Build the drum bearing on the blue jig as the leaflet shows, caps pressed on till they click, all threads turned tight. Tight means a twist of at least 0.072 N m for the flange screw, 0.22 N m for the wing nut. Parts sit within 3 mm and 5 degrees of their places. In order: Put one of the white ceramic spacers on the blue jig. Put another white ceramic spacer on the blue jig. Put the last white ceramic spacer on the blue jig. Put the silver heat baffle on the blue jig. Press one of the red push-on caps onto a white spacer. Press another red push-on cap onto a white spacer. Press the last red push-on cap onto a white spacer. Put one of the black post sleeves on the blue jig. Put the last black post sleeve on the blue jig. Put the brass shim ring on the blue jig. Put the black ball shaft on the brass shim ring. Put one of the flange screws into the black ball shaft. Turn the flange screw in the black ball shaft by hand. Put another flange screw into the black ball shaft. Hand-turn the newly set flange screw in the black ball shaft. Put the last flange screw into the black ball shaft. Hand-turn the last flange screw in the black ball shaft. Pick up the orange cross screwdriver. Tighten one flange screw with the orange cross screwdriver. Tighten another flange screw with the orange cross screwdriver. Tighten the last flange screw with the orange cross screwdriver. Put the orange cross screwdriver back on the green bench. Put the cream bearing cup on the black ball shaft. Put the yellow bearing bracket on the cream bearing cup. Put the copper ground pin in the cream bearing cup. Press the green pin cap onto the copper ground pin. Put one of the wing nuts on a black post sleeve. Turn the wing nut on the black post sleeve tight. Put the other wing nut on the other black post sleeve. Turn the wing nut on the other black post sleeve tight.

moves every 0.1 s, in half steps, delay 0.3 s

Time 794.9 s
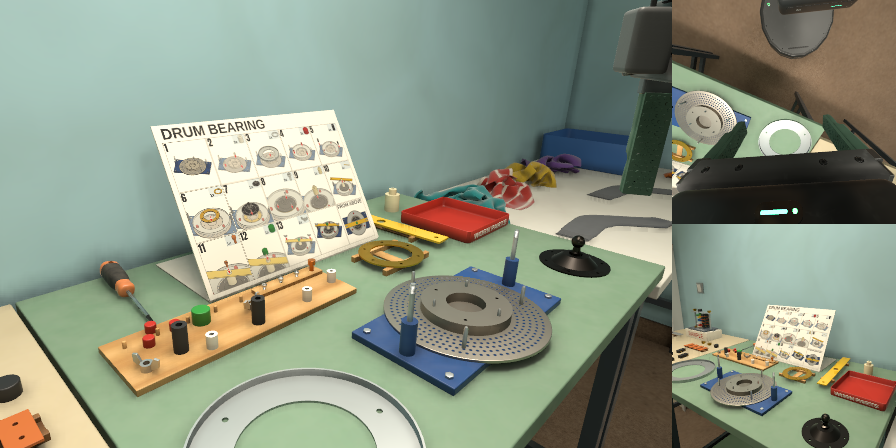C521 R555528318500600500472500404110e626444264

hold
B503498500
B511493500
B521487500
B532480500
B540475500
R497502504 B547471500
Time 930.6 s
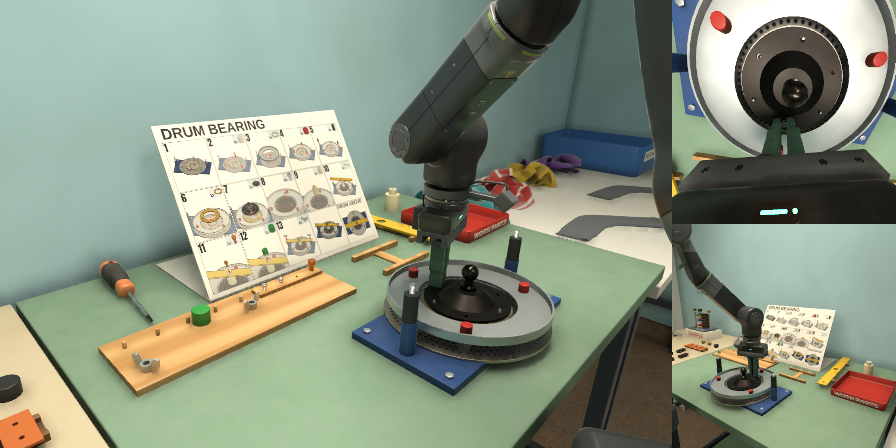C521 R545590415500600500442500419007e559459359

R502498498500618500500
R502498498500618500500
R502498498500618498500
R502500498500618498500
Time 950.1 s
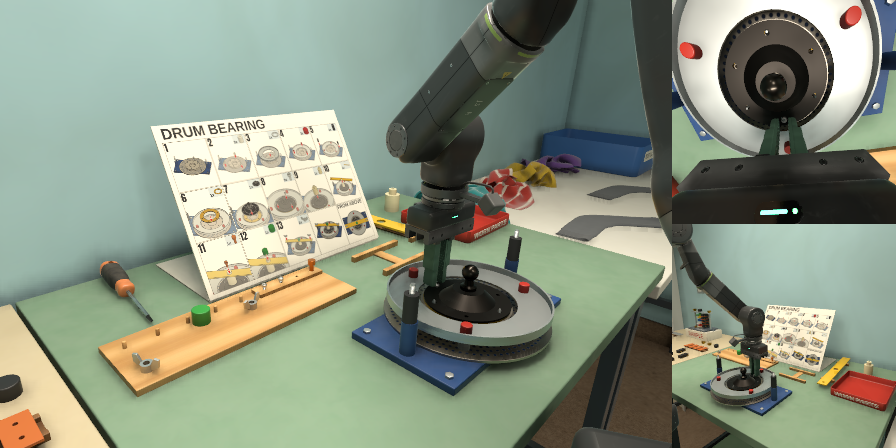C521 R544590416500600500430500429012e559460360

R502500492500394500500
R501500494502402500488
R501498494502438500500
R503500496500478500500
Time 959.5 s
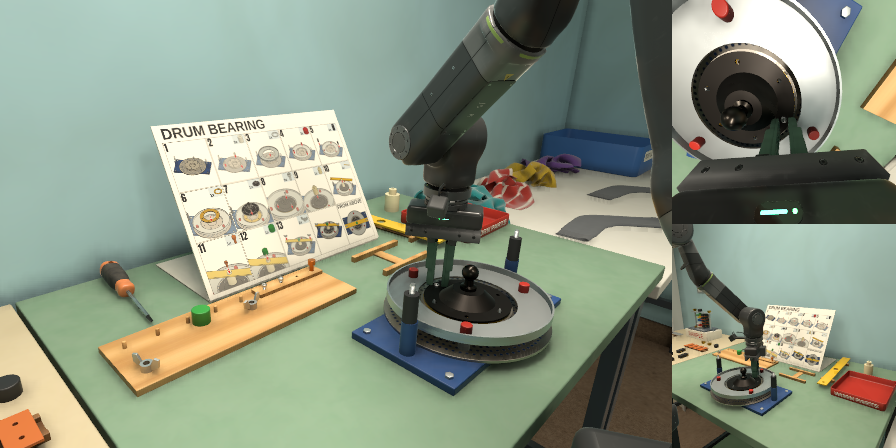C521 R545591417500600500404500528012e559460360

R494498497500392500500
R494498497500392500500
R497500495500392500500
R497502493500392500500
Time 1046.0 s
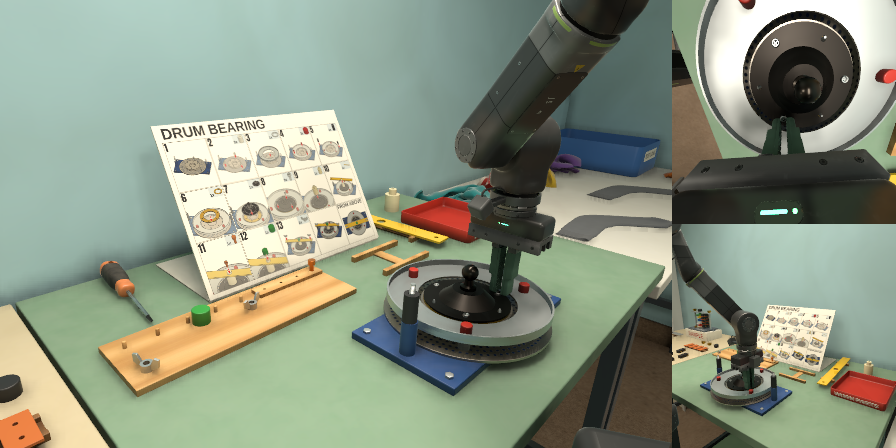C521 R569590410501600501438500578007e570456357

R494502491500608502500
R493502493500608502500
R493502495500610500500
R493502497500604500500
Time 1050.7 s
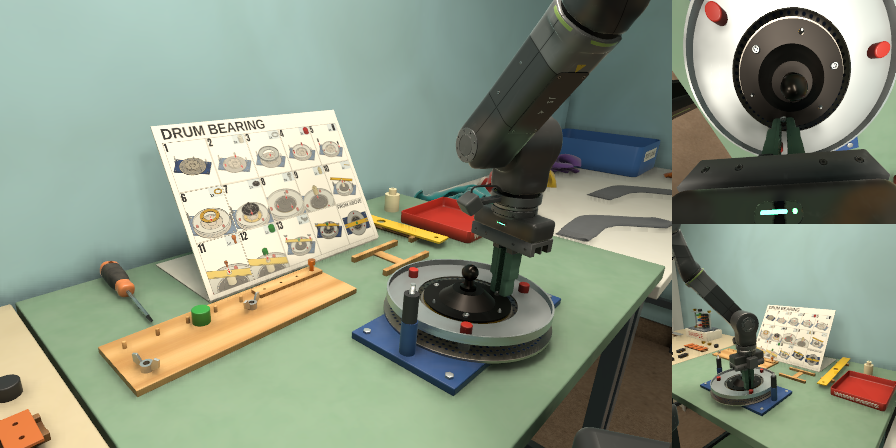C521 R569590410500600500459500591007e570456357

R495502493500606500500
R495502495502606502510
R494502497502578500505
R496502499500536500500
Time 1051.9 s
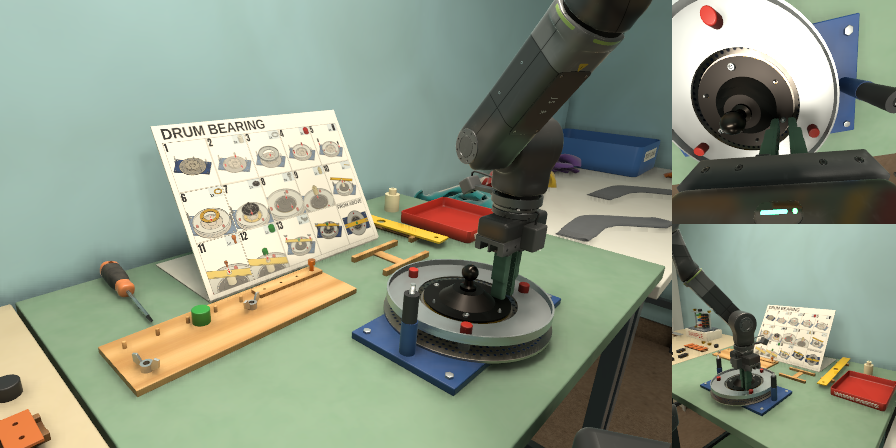C521 R568591408500600500578500562012e570455356

R501498504500384500500
R499502504500382500500
R497502504500382500500
R497502504500382500500
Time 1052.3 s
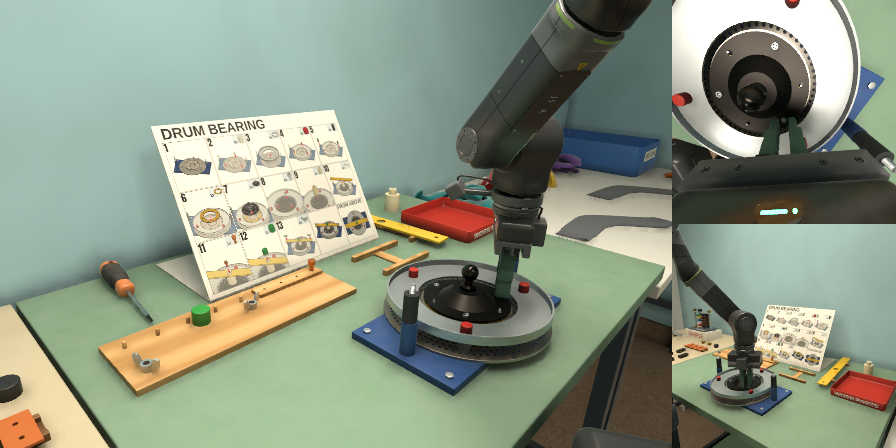C521 R569590409500600500518500598012e571455356

R497502504500382500500
R496500501500384500488
R496498499500414500500
R498500498500462500500
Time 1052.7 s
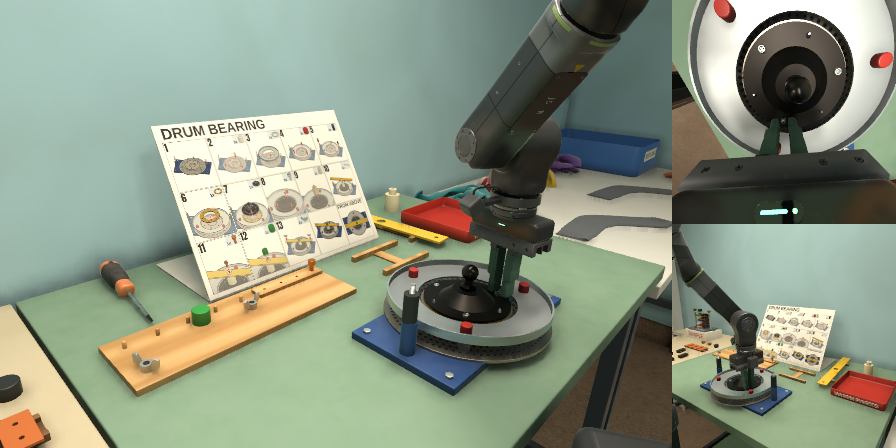C521 R568591410500600500435500576012e570456357

R499500496
hold
R501500494498530500500
R503500494498576500500
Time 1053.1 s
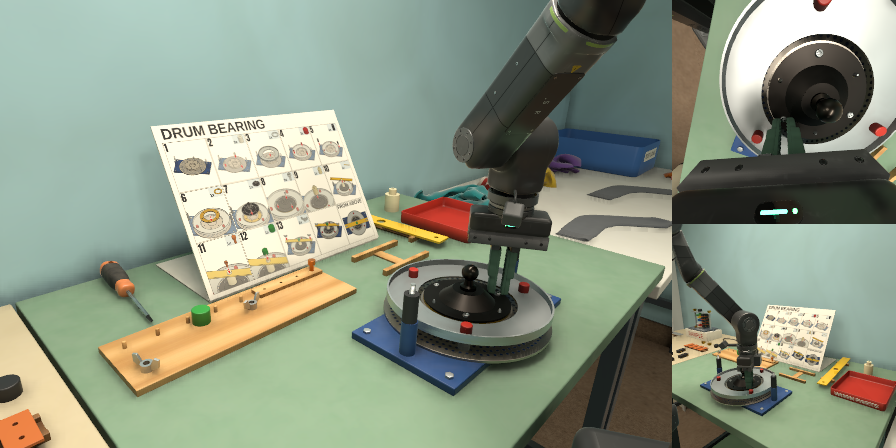C521 R568591411500600501403500524007e570456358

R503500493500604500500
R503500493500612500500
R502500490500614500500
R500500492500616500500
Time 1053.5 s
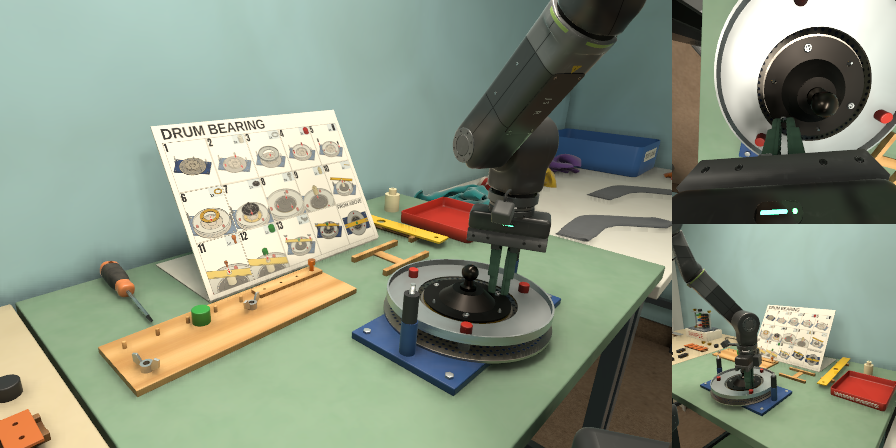C521 R568591411500600500412500548007e570456358

R498500491500614502500
R498500491500614502500
R495500493500614500500
R495500493500614500510
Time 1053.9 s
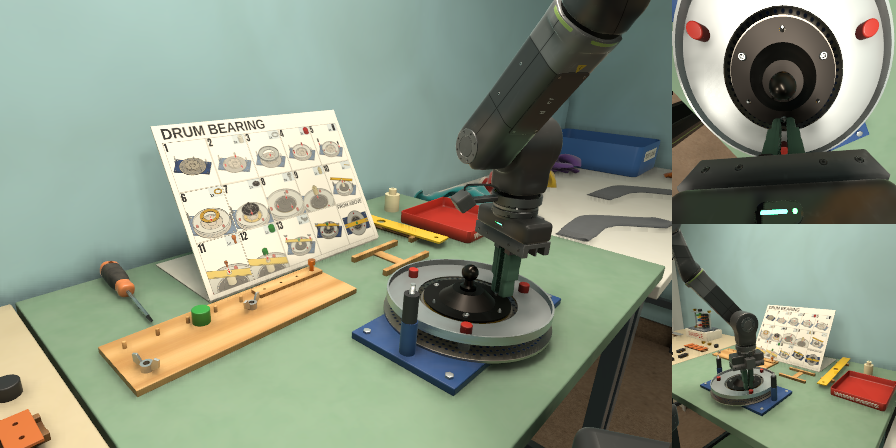C521 R569591409501600500478500598007e570456357

R495500495502586500505
R496500497502540500500
hold
hold
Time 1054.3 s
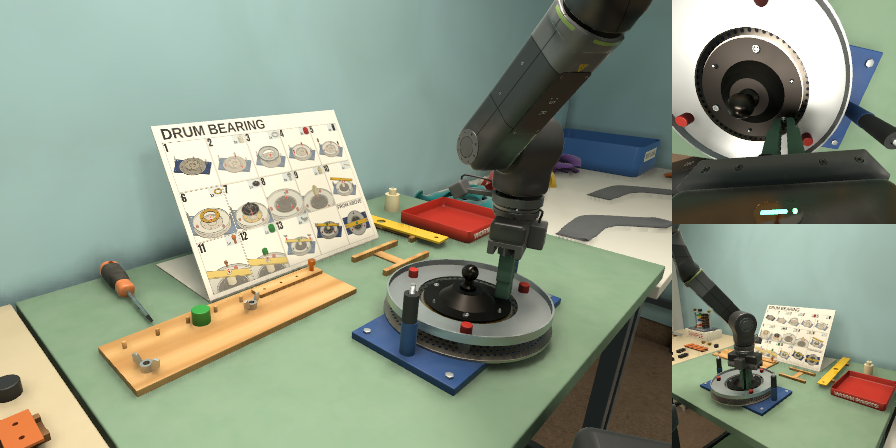C521 R569591408500600500559500581007e570455356

hold
hold
R498500500500472502500
R500496502500428500500
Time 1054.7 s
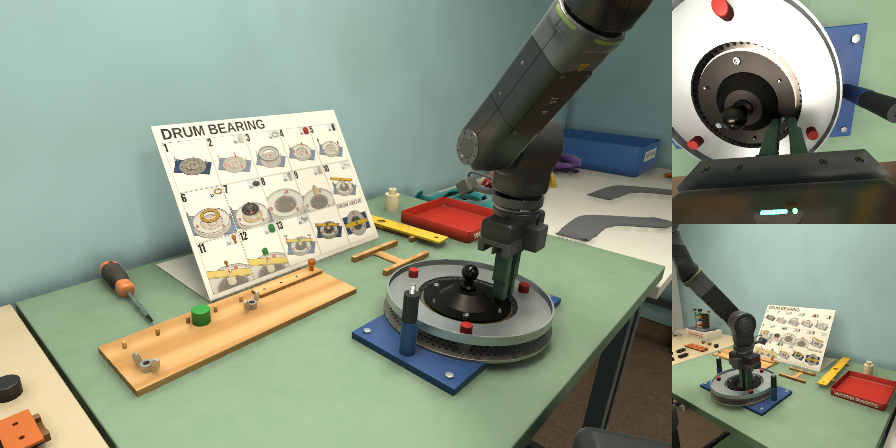C521 R568591408500600500572499570012e570455356

R502496502500402500500
R502498502500394500500
R501500504500392500500
R499500504500390500500
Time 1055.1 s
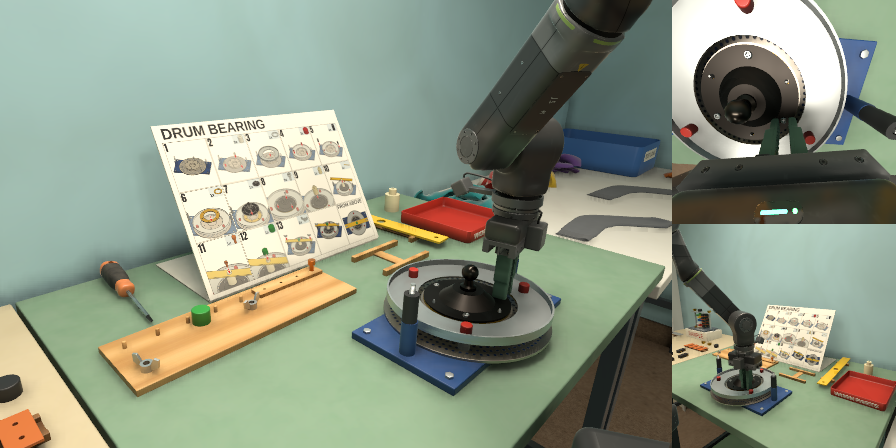C521 R568590408500600500552500586012e570455356

R499502504500390500500
R497502504500392500500
R495500503500392500500
R496500501500392500487
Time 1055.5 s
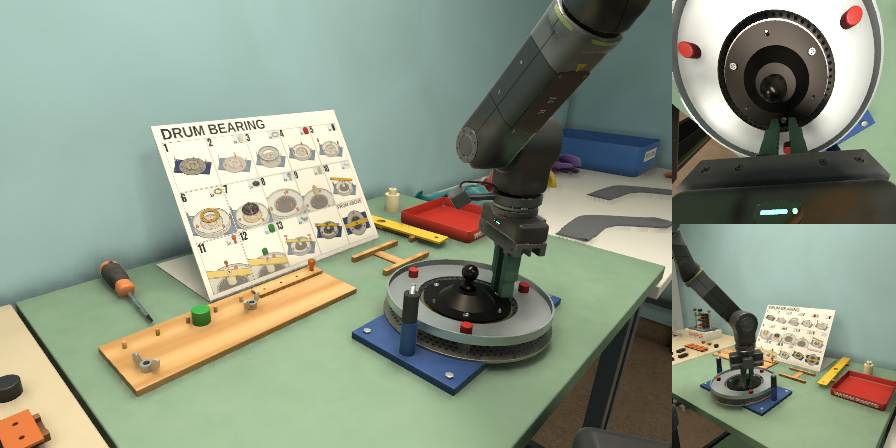C521 R569590409500600500473500596012e570455357

R496500499500420500500
R498498498500466500500
R499500496500492500500
hold
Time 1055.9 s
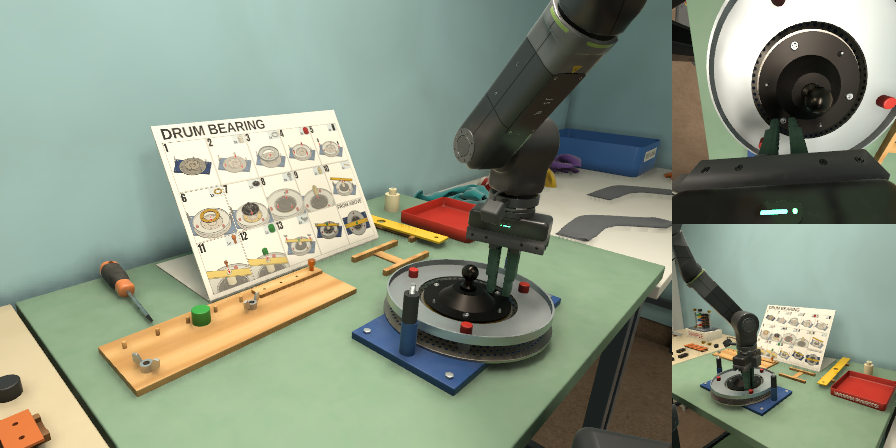C521 R568591411500600500411500545012e570456358

R501500496498530500500
R503500494498574500500
R503500493500602500500
R503500493500610500500
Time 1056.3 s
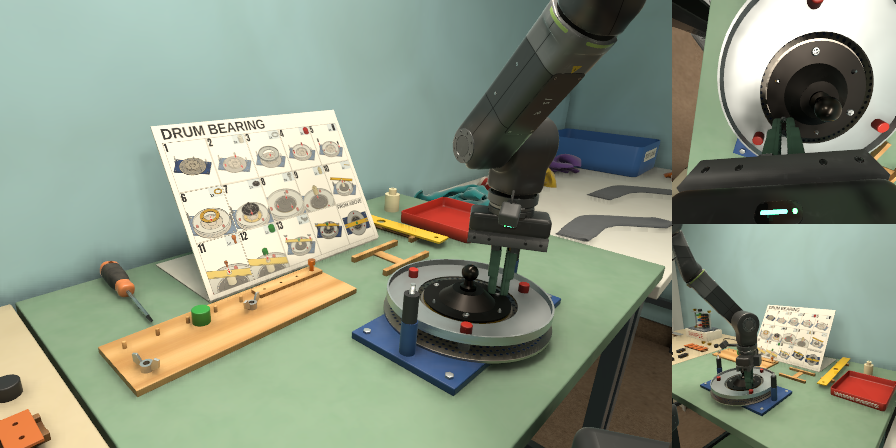C521 R568591411500600501405500530007e570456358

R502500492500610500500
R500500492500610500500
R500500492500612500500
R498500491500612500500
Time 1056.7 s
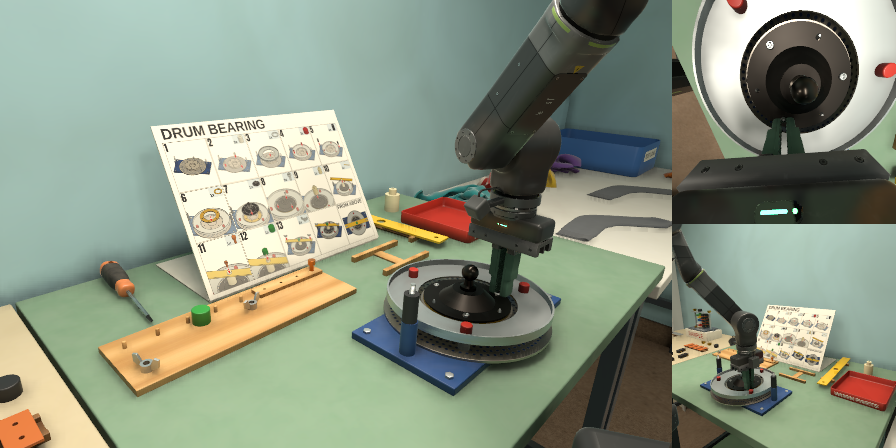C521 R569591410500600500443500582007e570456358

R497500493500610500500
R497500493500610500500
R497498495502582500500
R498498498502536500500
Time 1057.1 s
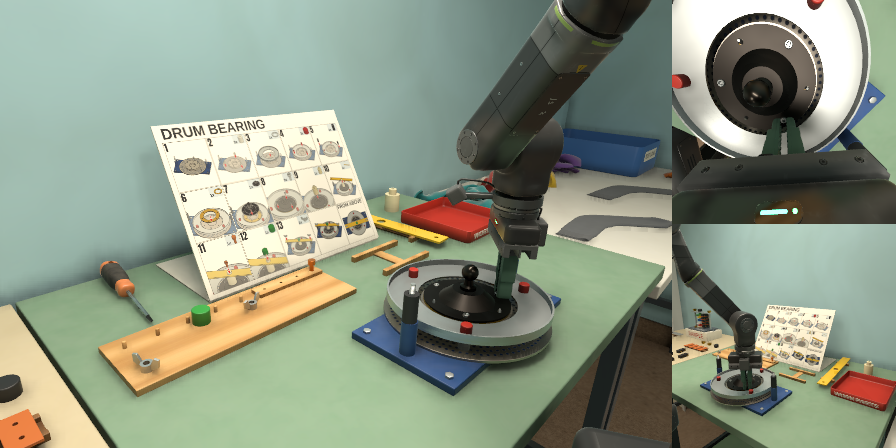C521 R569591409500600500523500597007e570456357

hold
hold
R500498498500500500510
R500498498500500500505
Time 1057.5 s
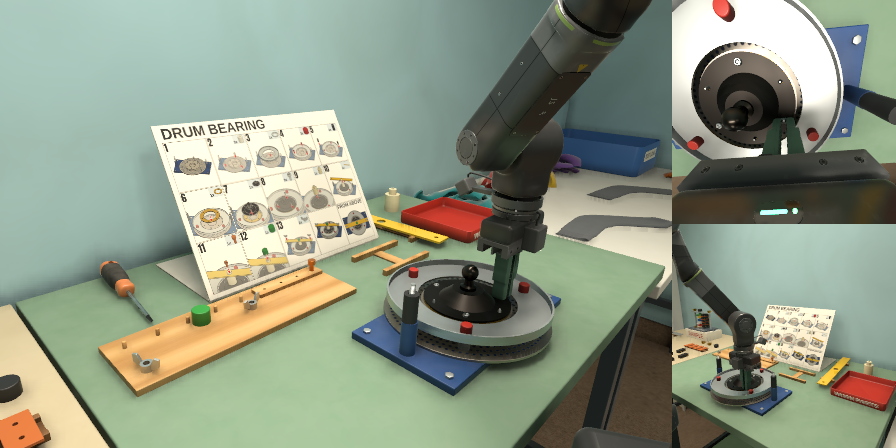C521 R568591408500600500572500570007e570455356

hold
hold
R497502495
hold
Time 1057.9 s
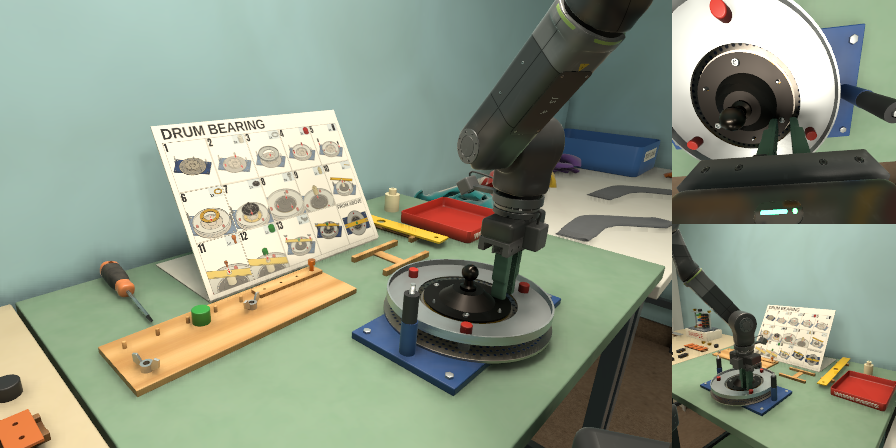C521 R569591408500600500572500569017e570455356

R498494498
R496468497
R493438495
R476412487
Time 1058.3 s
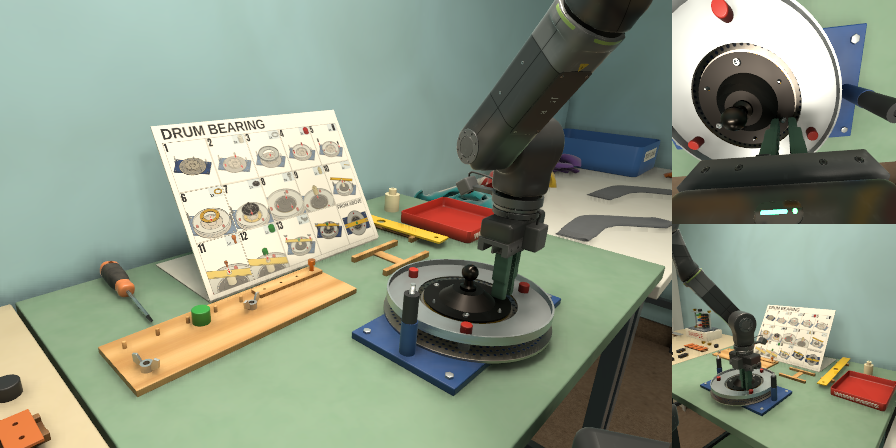C521 R568591408500600500572500569012e570455356

R453404479500496500536
R426420470500488500500
R403444463500476500500
R390464458498458500500
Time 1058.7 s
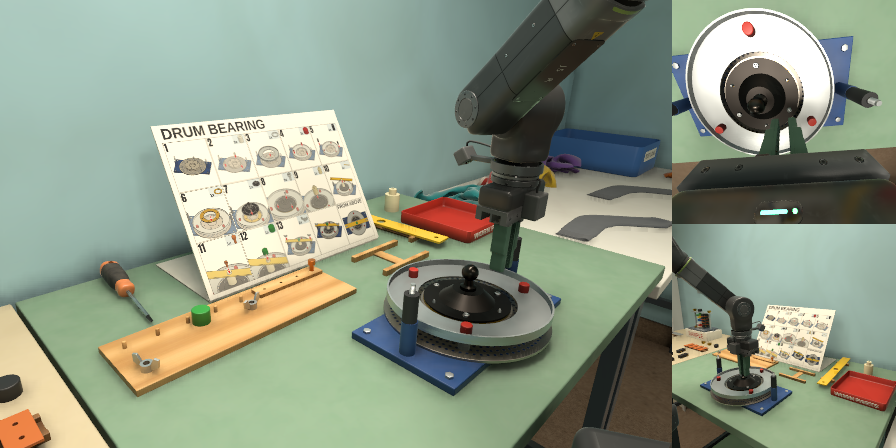C521 R564576406500600500572500570012e573451346

R386480458498442500500
R383492461500426500500
R381498463500414502500
R380502467498404502500
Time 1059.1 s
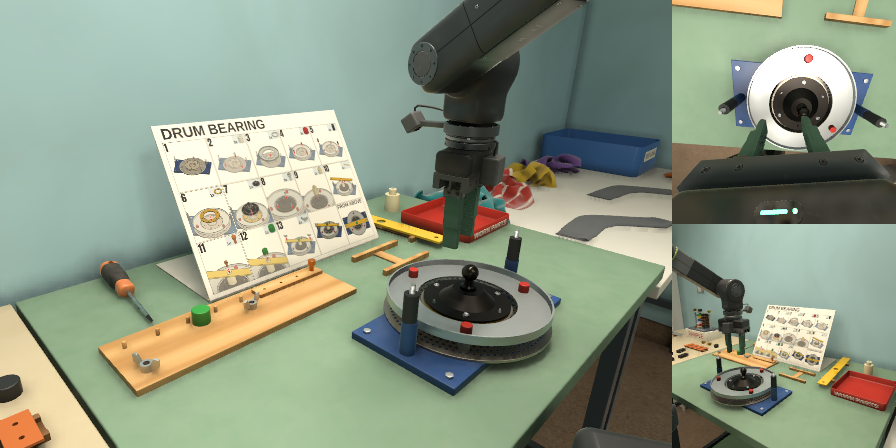C521 R543564398500600500553500585048e572447333

R381508471498398500500
R384512478500394502500
R387514482500394502500
R390514487502394498500
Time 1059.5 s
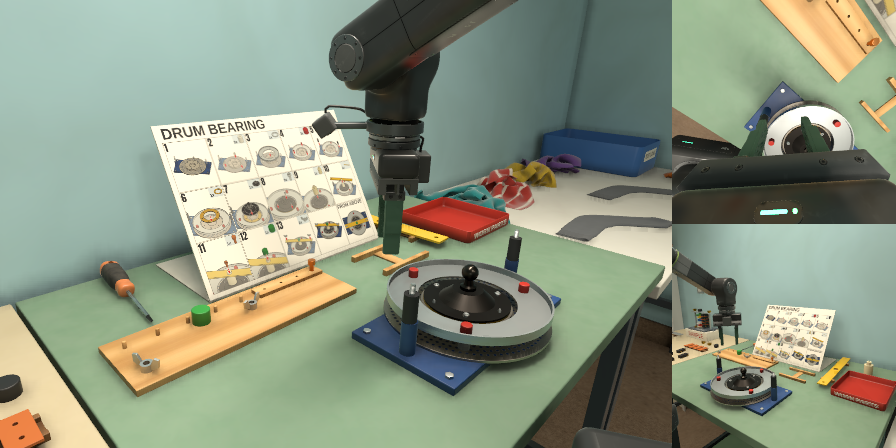C521 R517564391501600500489500599048e563449332

R391516493505396495500
R392518502513398494500
R389518507519400496500
R385518515527402497500
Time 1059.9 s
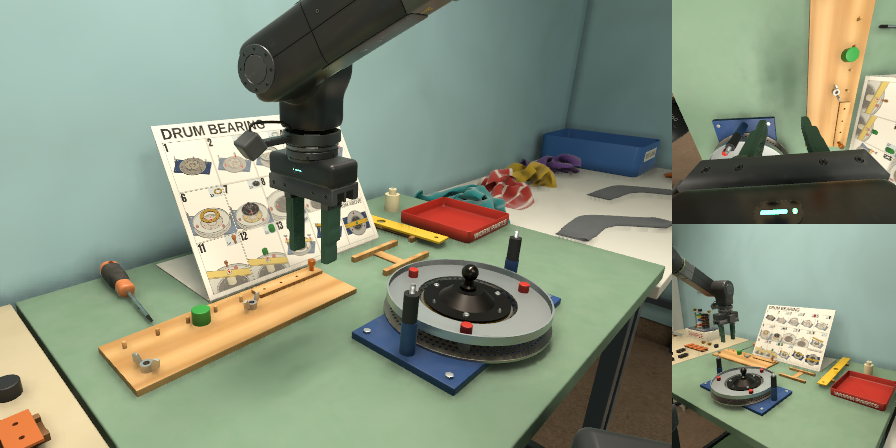C521 R493567388502600502421500561048e549454335

R383518526532406502500
R379518534533416508500
R378518542532426512500
R380518550530440516500
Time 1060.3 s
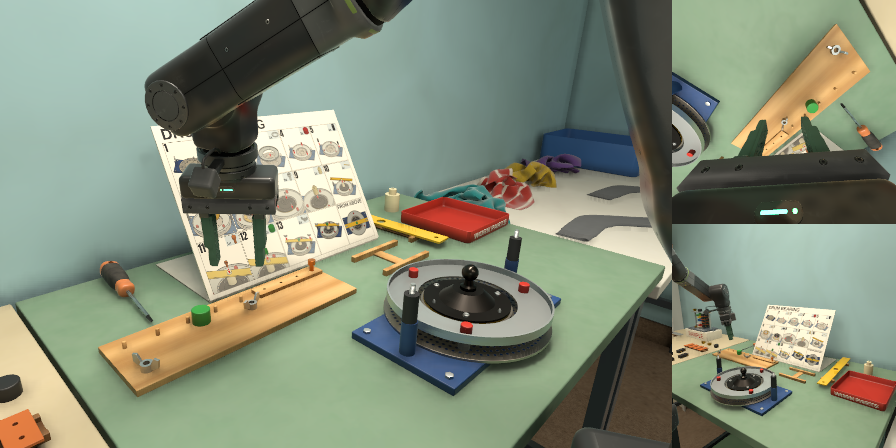C521 R468571391498598519400500490048e533462335

R385516557525456517500
R394516565518474514500
R402518573510488510500
R409520582505496507500
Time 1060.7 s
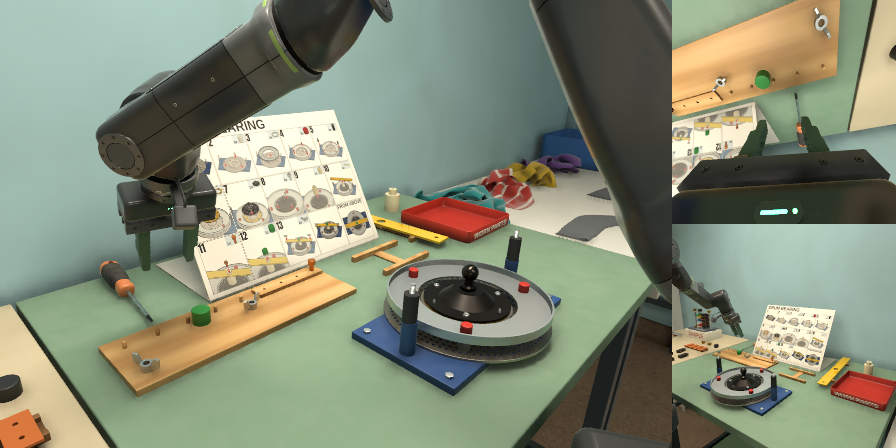C521 R441575400476591534418501442048e521471337

R418522588
R433526585
R449530574
R470532551
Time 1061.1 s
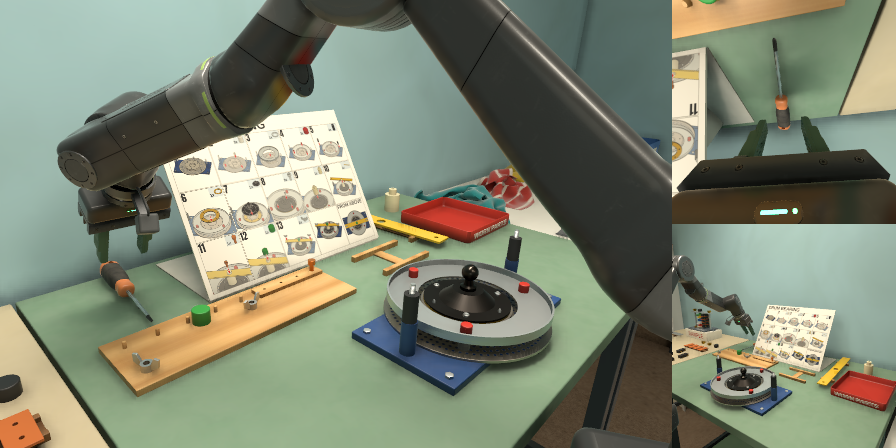C521 R419580417468587538424501435048e508487346

R486530528
R496520509
R502514502
hold
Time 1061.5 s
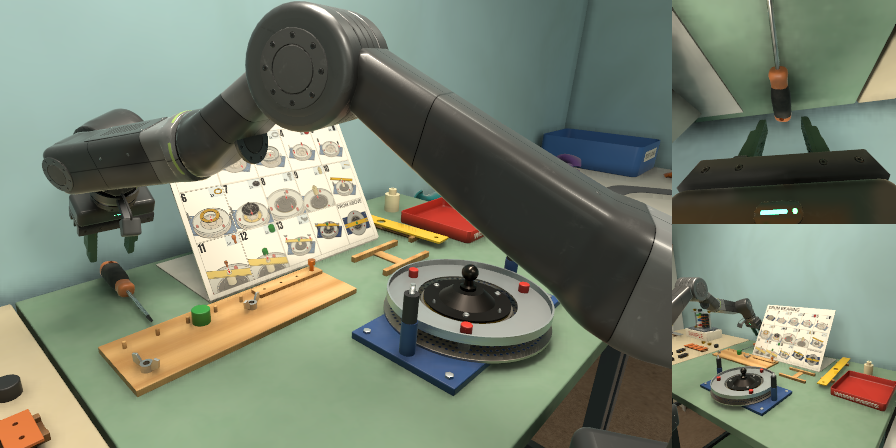C521 R409587430468587538424500435048e499507355

hold
hold
hold
hold
